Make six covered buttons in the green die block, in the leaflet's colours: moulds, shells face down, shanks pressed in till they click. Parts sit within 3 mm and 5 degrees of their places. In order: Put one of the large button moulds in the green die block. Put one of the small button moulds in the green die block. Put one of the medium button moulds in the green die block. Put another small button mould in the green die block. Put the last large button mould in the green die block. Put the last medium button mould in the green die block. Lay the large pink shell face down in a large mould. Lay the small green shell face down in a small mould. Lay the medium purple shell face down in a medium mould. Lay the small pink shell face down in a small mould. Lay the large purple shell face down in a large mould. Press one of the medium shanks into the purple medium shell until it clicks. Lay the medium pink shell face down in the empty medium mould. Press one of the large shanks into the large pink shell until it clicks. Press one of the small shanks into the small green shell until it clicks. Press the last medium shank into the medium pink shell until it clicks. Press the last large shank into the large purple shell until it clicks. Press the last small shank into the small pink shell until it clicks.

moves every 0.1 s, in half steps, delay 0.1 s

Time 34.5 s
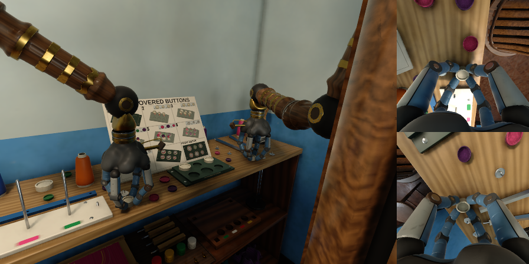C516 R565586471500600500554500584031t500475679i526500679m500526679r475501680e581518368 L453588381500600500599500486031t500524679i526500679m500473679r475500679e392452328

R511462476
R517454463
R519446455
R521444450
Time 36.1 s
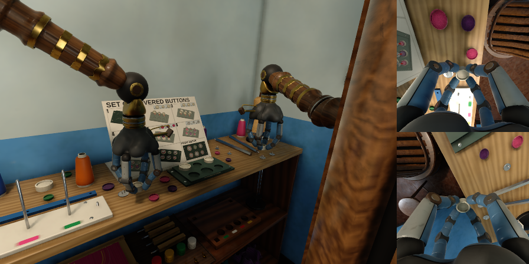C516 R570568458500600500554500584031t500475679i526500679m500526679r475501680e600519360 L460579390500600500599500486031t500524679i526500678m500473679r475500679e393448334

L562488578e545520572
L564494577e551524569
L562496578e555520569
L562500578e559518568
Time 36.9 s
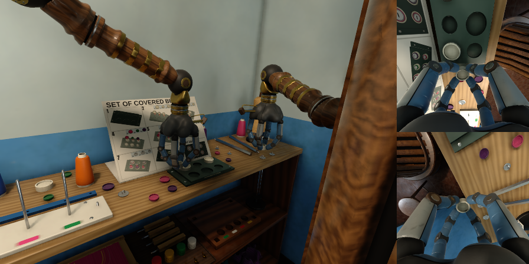C516 R571569458500600500554500584031t500475679i526500679m500525679r475500679e600520359 L488577426500600499599500486031t500524679i526500678m500473679r475500679e416455365

L560498578e573510556
L557500572e574510551
L550504563e569510542
L530516536
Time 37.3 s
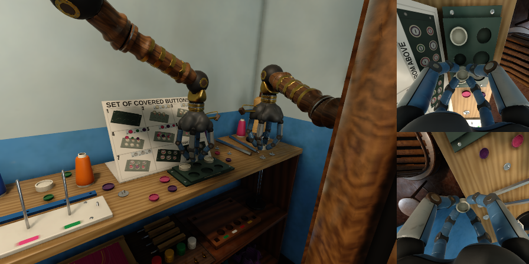C516 R571569458500600500554500584031t500475679i526500679m500525679r475500679e600519359 L501577443500600499599500486031t500524679i526500678m500473679r475500679e433457378

L508524511
L497522496
L495512495
L497504496
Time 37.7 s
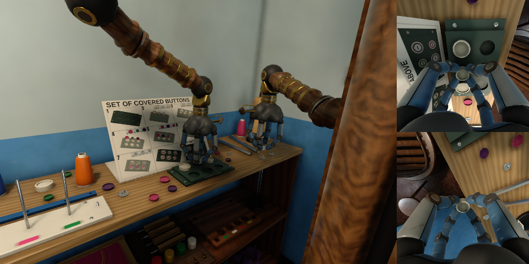C516 R571569458500600500554500584031t500475679i526500679m500525679r475500679e600520359 L504582446500600500599500486031t500524679i526500678m500473679r475500679e440460381

Ri495500498r504500499 L500500498
hold
hold
hold
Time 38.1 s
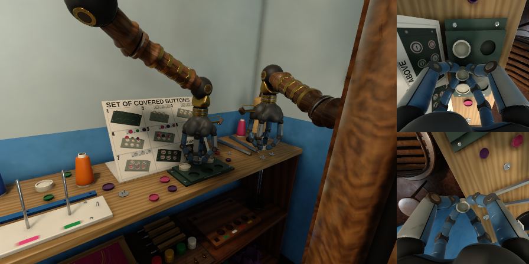C516 R571569458500600500554500584031t500475679i525500679m500525679r475500679e600520359 L504582446500600500599500486031t500524679i526500678m500473679r475500679e440460380

hold
L497498496
L495498497
hold
hold
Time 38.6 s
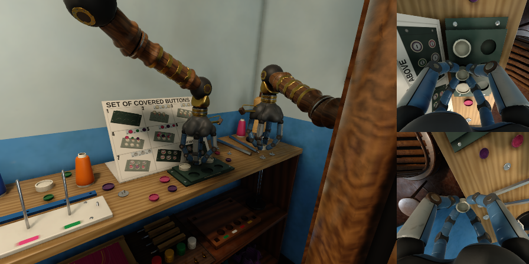C516 R571569458500600500554500584031t500475679i525500679m500525679r475500680e600520359 L503582446500600500599500486031t500524679i526500678m500473679r475500679e440460380

hold
L502500498
L502504498
L502504498
L499504496
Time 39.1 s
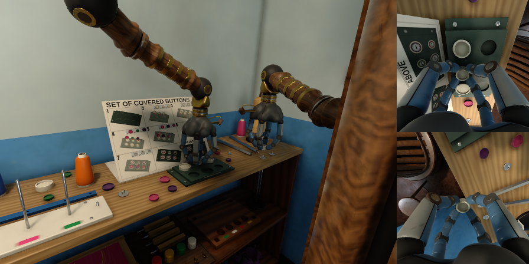C516 R571569458500600500554500584031t500475679i525500679m500525679r475500680e600520359 L503583446500600500599500486031t500524679i526500678m500473679r475500679e440461380

L499506496i497499498m499503499
L499506496
L500502498
L500500498
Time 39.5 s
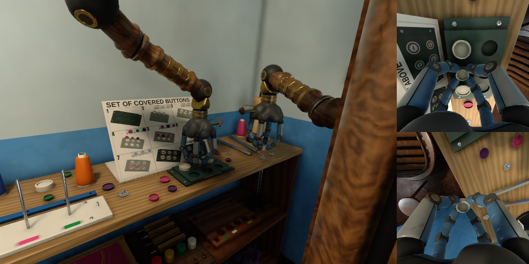C516 R571569458500600500554500584031t500475679i525500679m500525679r475500680e600520359 L503585446500600500599500486031t500524679i526500678m499473679r475500679e441461380

hold
hold
Lt500498499i498500499m500503499r503500499
L499496496t500499500i499500500m500501500r501500500
L499494496t500501500i501500500m500499500r499500500
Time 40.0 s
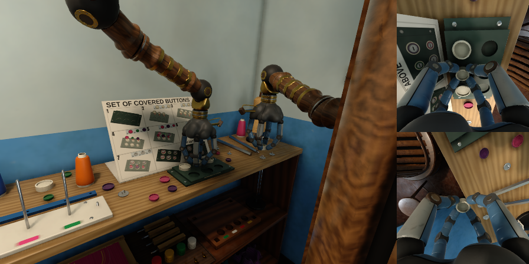C516 R571569458500600500554500584031t500475679i525500679m500525679r475500680e600520359 L503585446500600500599500486031t500524679i526500678m499473679r475500679e441462380

L498492498t500502500m500499500r499500500
L500484498t500502500i502500500m500498500r498500500
L495474493t500503500i503500500m500497500r497500500
L466464475t500507500i506500500m500494500r494500500
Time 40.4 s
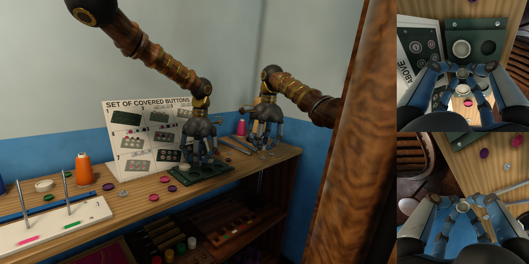C516 R571569458500600500554500584031t500475679i525500679m500525679r475500680e600520359 L503582446500600500599500486035t500526679i527500678m499472679r473500679e440461380

R495498495 L435456455t500512500i512500501m500489500r489500500
R474502488500496500500 L417458444m501491500
R453508481500490500500 L410466439498498500500i506500501r493500500e417476446
R432512476500486500500 L410472439e422480439
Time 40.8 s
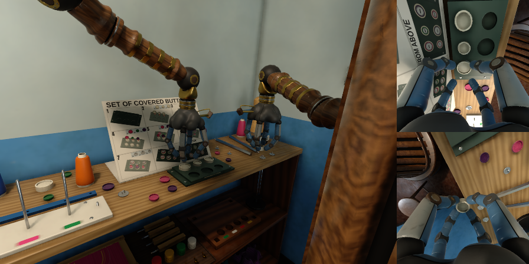C516 R567569457500600500552500586031t500475679i525500679m500526679r475500680e600519359 L489573437500600501599500486055t500537679i538500679m500462679r463500679e425454374

R419514472500482500500 L410474441
R410516469500480500500 L410476441
R408516469500480500500t500502499i495499497m501496498 L410476441
R408516469500480502500 L410474441
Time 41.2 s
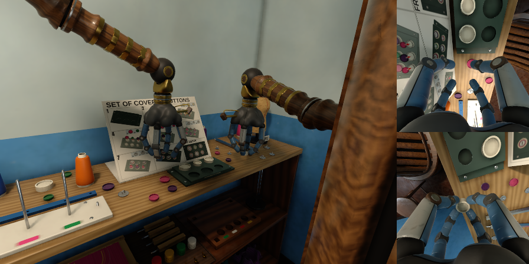C516 R549573451501600500539500592031t500475679i525500679m500526679r475500680e597520360 L469568424500600501599500487058t500538679i538500679m500461679r462500679e407448359

R408516467500480502500 L410474443498498500500
R415516470502480500500 L410476443e449470427
R425514473500482502500 L411476445
R457522482500490502500 L409476449
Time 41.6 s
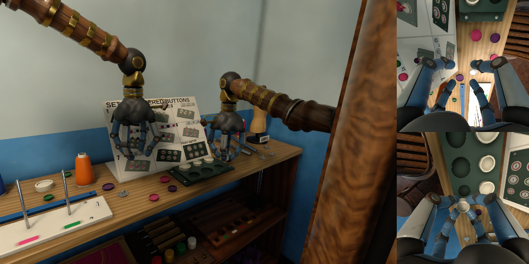C516 R528577445501600500525500597031t500474679i525499679m500525678r475500680e590519360 L448563411500600501599500488058t500538679i538500679m500461679r462500679e394440343

R489528496 L408474453498498500500
R504522499 L405476460
R504512499 L404478466e475470439
R504504499i496501498m499497499r505500498 L401482472500498500500
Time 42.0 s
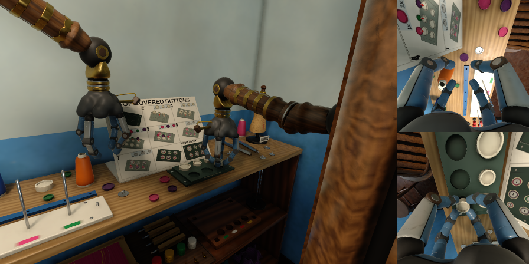C516 R525582443500600500522500597031t500474679i525499679m501525678r475500680e588519360 L427557402500600500599500488058t500538679i538499679m500461679r462500679e385431327

L398490479500496500500
L395500486
R502500500 L398514491498496502500
L402530496
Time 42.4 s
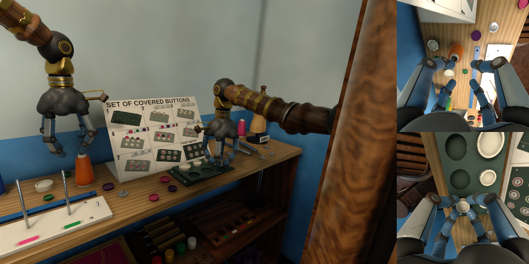C516 R525582443500600500522500597031t500474679i525500679m500525679r475500680e588519360 L403557398501600500600500491058t500538679i538500679m500461679r462500679e381426315

L411546497500498500500
L421556498500498500500
L433554498500496502500
L465534497
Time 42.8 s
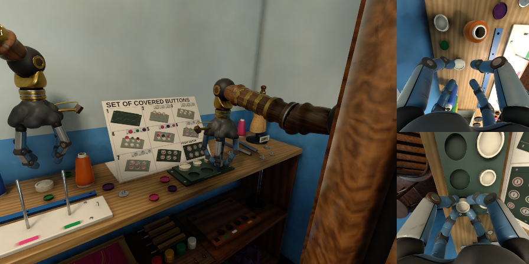C516 R525583443500600500522500597031t500474679i525500678m500525679r475500680e588519360 L383568397501600499600499493058t500538679i538499679m500461679r462500679e382432314

hold
L504496499
hold
hold
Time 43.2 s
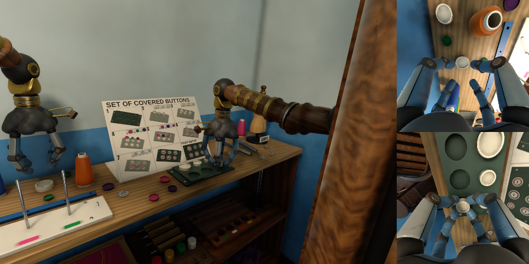C516 R525583443500600500522500597031t500474679i525500678m500525679r475500680e589519360 L380571397500600500600500494058t500538679i538499679m500461679r462500679e383435315

hold
L504498501
L507498503
Ri496500499r506499497 L506498501
hold
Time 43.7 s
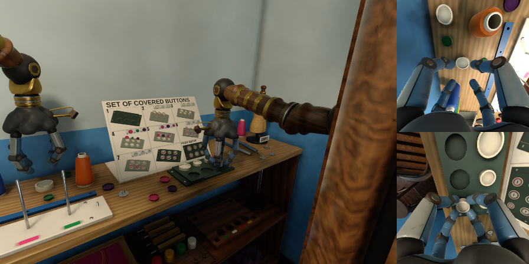C516 R525583443500600500522500597031t500474679i525500678m500525679r475500680e588519360 L380571397500600500600500494058t500538679i538499679m500461679r462500679e383435315

hold
L502506500
R502502500 L502544500e515544508
R504504499 L500580498e525568518
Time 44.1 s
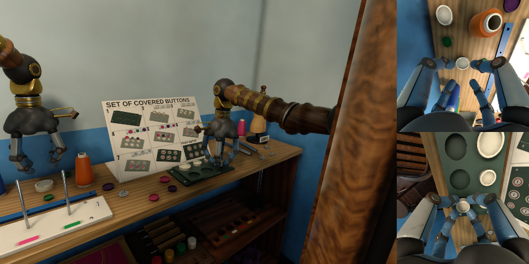C516 R525583443500600500522500597031t500474679i526500679m500525679r475500679e588519360 L381571398500600500600500494058t500538679i538499679m500461679r462500679e383436315

R504506499 L502572498
R502506500 L502542500
R502504500 L502522500
R504504497 L502512498
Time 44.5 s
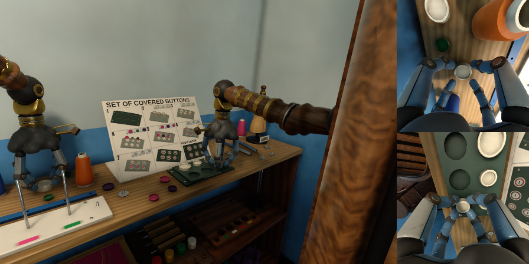C516 R525584444500600500522500597031t500474679i526500679m500525679r475500679e589519360 L380586398501600499600499494058t500538679i538500679m500461679r462500679e387447319

L504504497
L504500499
R502500500
Rm500496498r505500498
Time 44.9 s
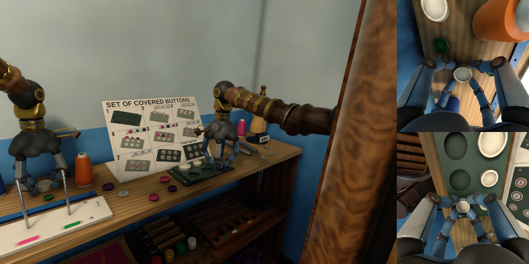C516 R525585443500600500522500597031t500474679i526500679m500525679r475500679e589519360 L380588398500600500600500494058t500538679i538500679m500461679r462500679e388448319

Ri497500499m500497499r503500499 Lt500497500i497500500m500503500r504500500
Rt500501500i499500500m500499500r501500500 Lt500495500i494500500m500505500r506500500
Rt500499500i501500500m500501500r499500500 Lt500495500m500505500
Rt500498500i502500500m500501500r499500500 Lt500495500i494501500m500505500r506500500
Rt500498500i502500500m500502500r498500500 Lt500495500i494501500m500505500r506500500
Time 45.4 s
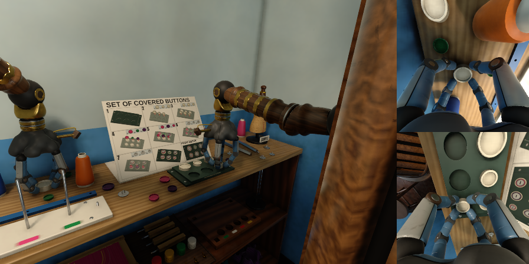C516 R525585443500600500522500597032t500474679i526500679m500526679r475500679e589519360 L380588398500600500600500494050t500534679i534499679m500465679r466500679e388448319

Rt500497500i503500500m500503500r497500500 Lt500495500i494500500m500505500r506500500
Rt500496500i505500500m500504500r493500500 Lt500499500i499500499m500506500r501500499
Rt500496500i505500500r493500500 Lt500497498i494500497m500504498r506500497
Rt500496500r496500500 Lr507500497
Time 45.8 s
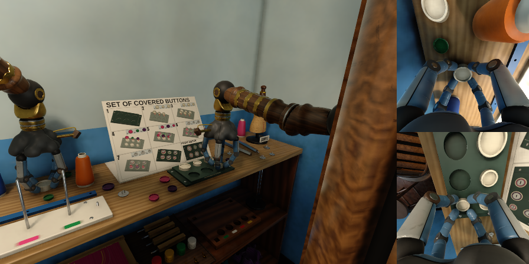C516 R525585443500600500522500597038t500471679i529500679m500529679r472500679e589519360 L380588398500600500600500494043t500531680i531500680m500468680r468500681e388448319

Lt500496498
Rt500498500i501500500m500501500 Lr506500498
hold
Rt500501500
Ri499500500r501500500
hold
R502498500t500502500i497500500m500497500r503500500 L502496498
R504488499t500502499i497500499m500497499r503500499 L502486498
